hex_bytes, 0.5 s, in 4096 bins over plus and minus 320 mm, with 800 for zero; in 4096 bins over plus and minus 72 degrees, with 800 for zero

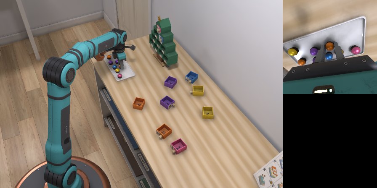R -168 1298 1530, 0 100 0, 34 1 -94, 29. Base. Camera 1322, -2 71 70, 100 3 0

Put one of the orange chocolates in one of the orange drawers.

8079DE7077F681C938C2A800800800
